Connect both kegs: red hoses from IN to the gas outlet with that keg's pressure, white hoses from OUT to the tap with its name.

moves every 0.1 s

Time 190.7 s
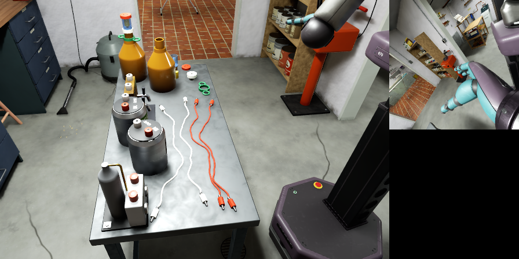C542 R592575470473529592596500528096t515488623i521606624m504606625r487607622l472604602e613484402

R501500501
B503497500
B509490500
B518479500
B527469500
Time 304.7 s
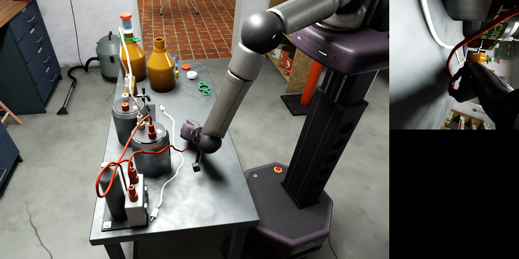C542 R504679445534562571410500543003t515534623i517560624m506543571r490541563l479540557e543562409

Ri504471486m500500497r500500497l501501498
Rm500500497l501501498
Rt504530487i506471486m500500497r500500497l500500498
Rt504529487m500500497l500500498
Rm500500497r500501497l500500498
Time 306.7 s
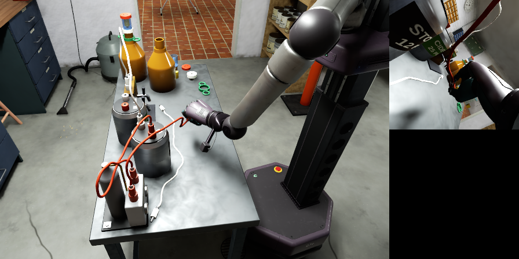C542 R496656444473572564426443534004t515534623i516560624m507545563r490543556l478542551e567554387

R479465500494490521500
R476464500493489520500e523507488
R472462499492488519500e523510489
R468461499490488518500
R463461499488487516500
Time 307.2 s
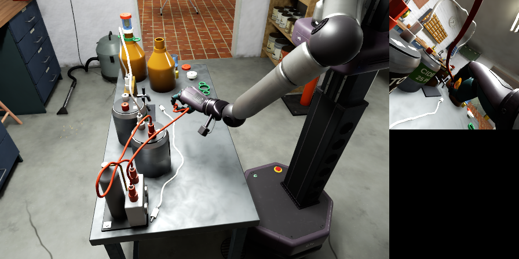C542 R484640443444567549440427531004t515534623i516560624m507545563r490543556l478542551e576556382

R459461499486486514500
R456463499484486511500
R454465499483486507500
R454470500481487503500
R456475500480488499500
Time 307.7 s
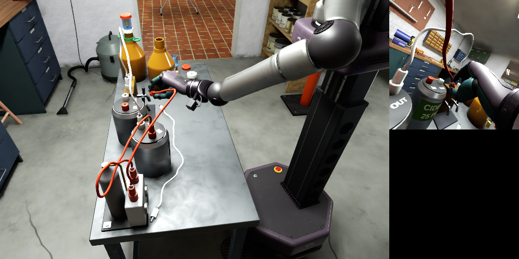C542 R465626440428566521443426536004t515534623i516560624m507545563r490543556l478542551e575558383

R461480501479490495500
R465485501478492492500
R469489501478494490500
R473493501479495489500
R477495500479497488500
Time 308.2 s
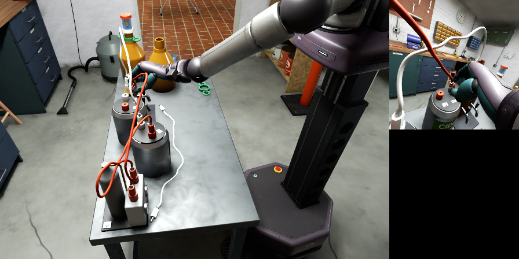C542 R450620439435575492432446549004t515534623i516560624m507545563r490543556l478542551e557540394

R481498501480498487500
R484499501480499487500
R487501502481500486500
R490502501481501485500
R492503502482502485500
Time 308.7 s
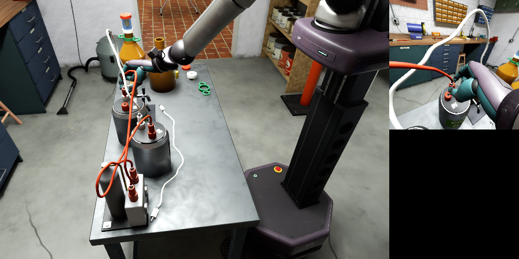C542 R443621438450581469424476560004t514534623i516560624m507545563r490543556l478542551e543521416

R494502502484502486500
R496502502487502489500
R498501501490502492500
hold
hold
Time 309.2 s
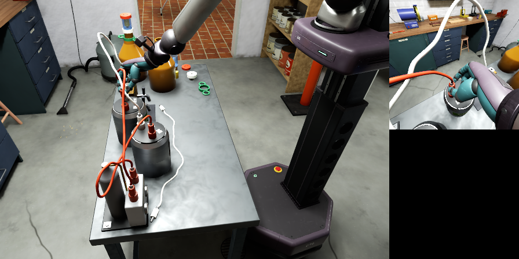C542 R442622438461581456424499565004t514534623i516560624m507545563r490543556l478542551e538513434

hold
hold
hold
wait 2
R501502501497500501500
R501505501494500503500
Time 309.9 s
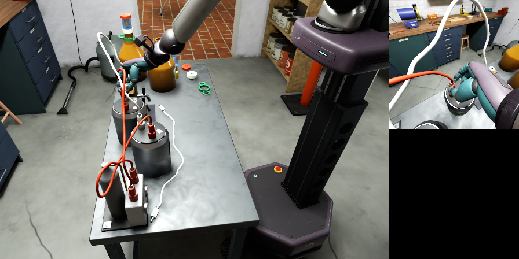C542 R442623438461580454424500565004t514534623i516560624m507545563r490543556l478542551e537513435

R501508501494500503500t506529486r500501500
R501510501e494510504
R501512500
R501512500
R501509500
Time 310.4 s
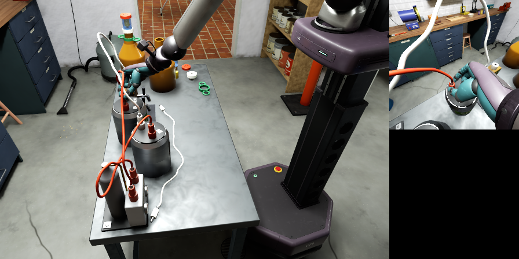C542 R442627438459577451424501565004t516534623i516560624m507545563r490543556l478542551e535516437

hold
hold
Rt503528487i506470485
hold
hold
hold
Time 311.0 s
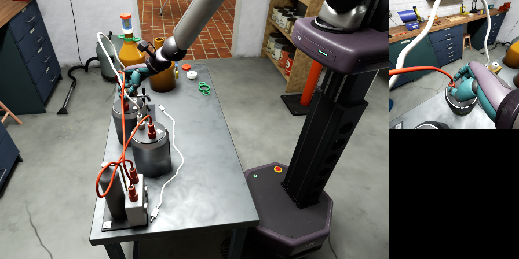C542 R441627438459577451424501565004t517535623i516561624m507545563r490543556l478542551e535517437

hold
R503503500
R503505499
R503508499
R503511499501500501500
R503513499502500502500
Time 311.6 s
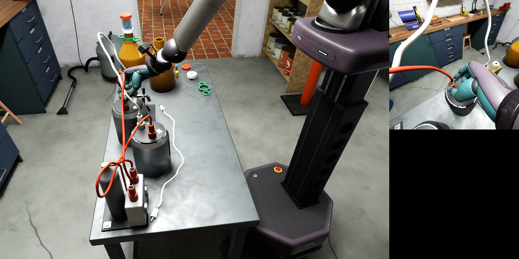C542 R442629437458576451424500565004t517535623i516561624m507545563r490543556l478542551e534518437

R503512499503500503500
R504513499504500503500t501528488
R504514498
R505515498503500501500t501529487i505471486
R505516498502500500500
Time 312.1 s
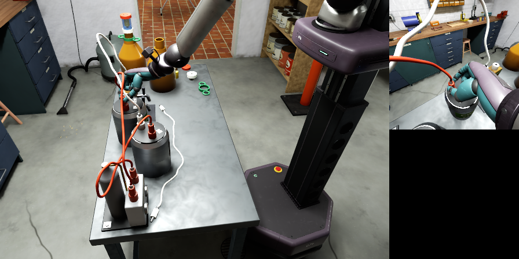C542 R442630437454576454424493565004t519535623i517561624m507545563r490543556l478542551e535522431

R506516497502500500500
hold
R506515497
R503512498499500496500
R500508498498500494500
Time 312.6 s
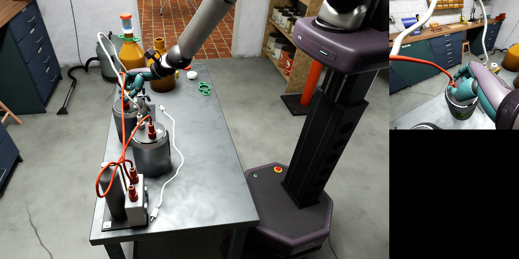C542 R442630438453575454425492565003t519536623i517562625m507545563r490543556l478542551e535523429

R499504498496499493500
R498500498496499493500
R499498499496499494500
R500498498t502522491i503476490
R500499497t501508498i501492498
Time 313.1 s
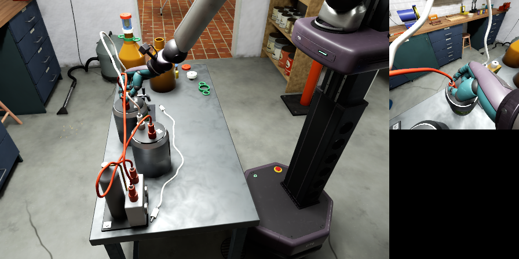C542 R442629438459577451424501565003t515535623i517562625m507545563r490543556l478542551e534519437

R500500497t501499500i499501500
Rt502497500i499503500
R500502497t502496500i500505500
Rt501488500i500510500m500499505r500498503l500498503
R502500501t499489501i499508500m500498507r500499503l500499503
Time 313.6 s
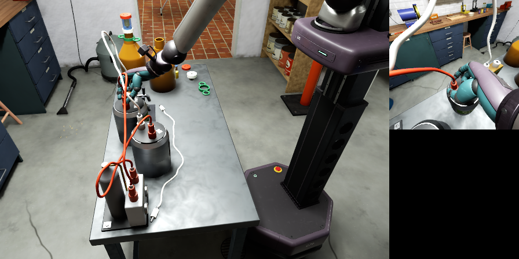C542 R442630437460577450424501565016t516527623i517571625m507544566r490542558l478541552e534519437

R503495503i499503500m500498508r500498506l501498505
R505491506t499497501i499500500m500500506r500499504l501499503
R508484509r500500502l500500502
R511480513m500500502r500500502l500500502
R509482511r500500502
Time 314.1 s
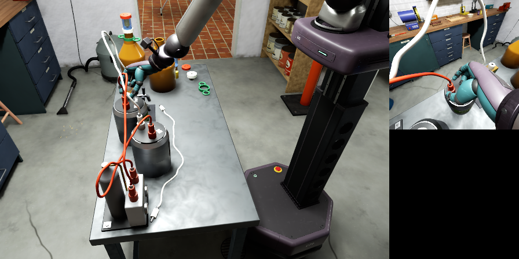C542 R444625440459577450424501565022t515521624i516572625m507543574r490541563l478540557e535514439

Rr500500502
Rr500500502l501500502
hold
hold
Rr500499501l500499501
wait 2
R498503499501500500500
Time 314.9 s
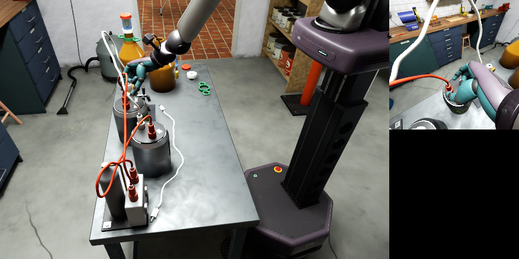C542 R445624441459577450424501565022t515521624i516572625m507543574r490540566l478539560e536512441

R496507497503500500500
R494511496
R495511495t500506500i500496500
R495510495t500503500i500497500
R496509495t501514497i501488497m500500498r500500498l501501498
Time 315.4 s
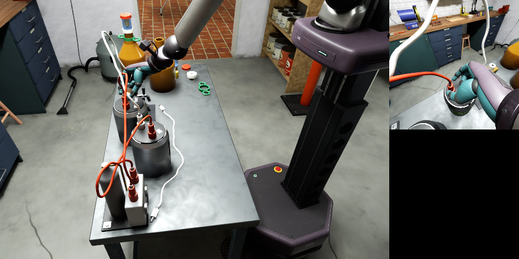C542 R443627440460578452424500565017t515525624i516570625m507543574r490540566l478539560e535516437

Rt499504500i499496500m500500501r500501500l501500500
Rr500500501
Rt499499501i499501501r500500501l500500501
Rt500503500i500497500
Rt500504500i500496500
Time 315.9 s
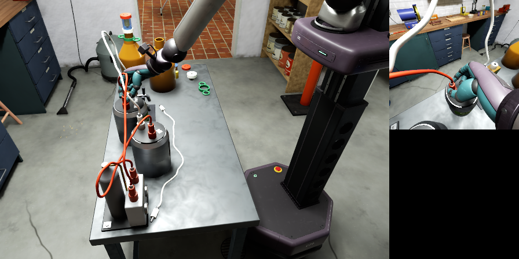C542 R442629439460578452424500565008t515531624i515564625m507543575r490540566l479539560e534518437

Rt500504500
Rt500499500i500496500
Rt500503499
Rt502517495i503485495m500500498r500500498l500500498
Rt503529488i505474488m500500497r500500497
Rt504534484i506470484m500500497r500500497l501500497
Rm500500497r500500497
Ri506469484m500500497r500500497l501501497
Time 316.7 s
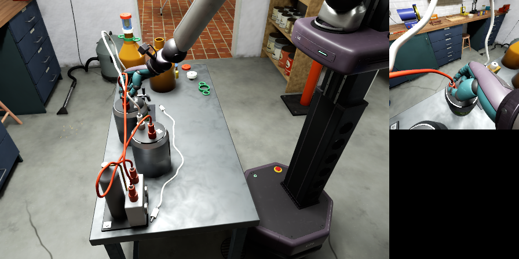C542 R442629439460578452424500565003t515534624i516560625m507543571r490540563l479539557e534518437

Rm500500497r500500497
Rm500500497r500500497l500500498
Rm500500497r500501497l500500498
hold
Rm500500497r500501498l500501498
R501498501
R501496501
Rm500501498r499501499l500501499
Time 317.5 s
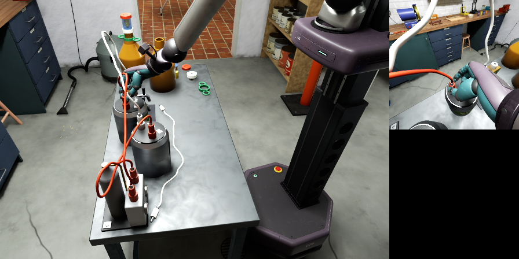C542 R442629439460578452424500565003t515534624i516560625m507544565r490541557l478541552e535518437

R501496501
R501496501
hold
R501496501
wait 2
R501497502499500501500e500501498
R502498503498500502500e499502501
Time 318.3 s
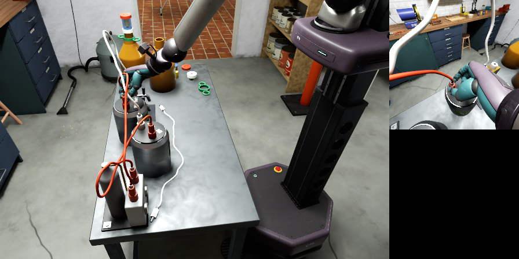C542 R442629439460578452424500565003t514534624i516560625m507545563r490542556l478542551e535518436

R502499503
R502500502
R502503501501500501500
R502506501502500503500t506533484r500501499
R502509500503500503500
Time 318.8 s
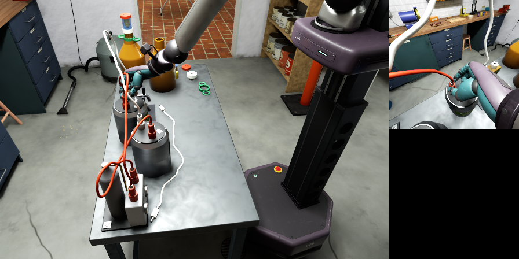C542 R442629439457577452424498565003t515534624i516560625m507545563r490542556l478542551e534519435

R502510500503500503500
R503512499503500503500
R504513499503500502500
R504513498t501532484
R504513497502500500500
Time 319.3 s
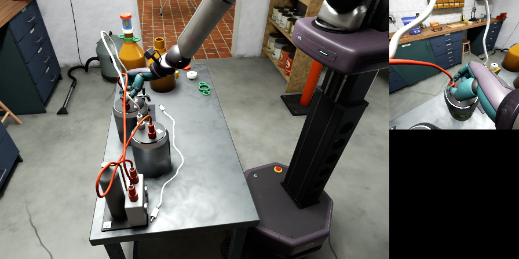C542 R442630439453576454424492564003t519535624i516561625m507545563r490543556l478542551e535523430

R505513497
R505512497
R503509499500500497500
R501504501498500495500
R500500502496500493500
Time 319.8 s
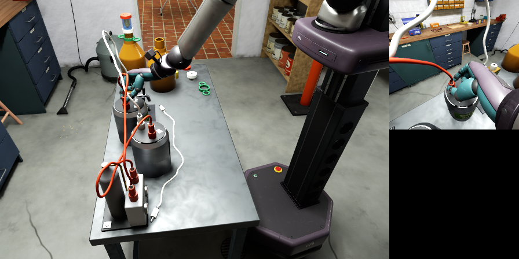C542 R442630439453576455424491565003t519536623i516561625m507545563r490543556l478542551e535523430

R500497503495500493500
R500496502496500494500
R501495502t501525490i504476490
R501496501t501509497i501491497
R501497501t501499500i499501500
